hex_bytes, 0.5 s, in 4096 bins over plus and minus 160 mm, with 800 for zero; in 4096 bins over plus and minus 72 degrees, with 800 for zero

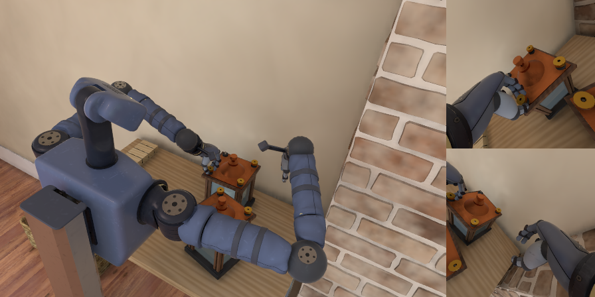R 262 791 921, 1 100 6, 18 -6 98, 37, tips 15 21 125, 23 72 125, 6 73 125, -10 40 66, -21 39 59. L 17 922 1072, 4 100 4, -66 5 -75, 19, tips 16 -30 124, 24 -63 125, 6 -64 125, -10 -40 65, -21 -39 59. Base. Camera 1994, 4 61 79, 100 -7 0

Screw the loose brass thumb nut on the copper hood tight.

8008008008008008009E38008008008008008008008008008008008008008008007F77FF8057F284CD0CFAF80E7557B27F58597DA8018587D88018017CF7FC7FF7E4800800800
